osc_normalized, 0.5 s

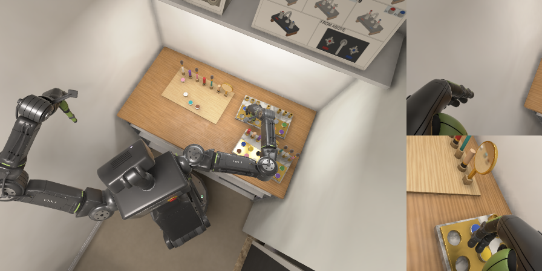R 157 -652 77, -8 2 -100, 97 -22 -8, 41, tips 15 19 124, 24 75 125, 6 75 125, -10 40 66, -22 40 59. L 399 128 535, 0 0 -100, -100 0 0, 96, tips 15 12 123, 21 -106 124, 4 -106 125, -13 -107 122, -28 -104 102. Base. Camera -180 -152 1304, 28 -15 -95, -48 -88 0

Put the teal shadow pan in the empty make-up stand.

[0.583, 0.449, 0.009, -0.012, -0.035, 0.016, 0.15, 0.000, 0.000, 0.000, 0.000, 0.000, 0.000, 0.000, 0.000, 0.000, 0.000, 0.000, 0.000, 0.000, 0.000, 0.000, 0.002, 0.002, -0.001, 0.000, 0.000, 0.000, -1.00, 0.000, 0.000, 0.000, 0.000, 0.000, 0.000, 0.000, 0.000, 0.000, 0.000, 0.000, 0.000, 0.000, 0.000, 0.000, 0.000, 0.000, 0.000]
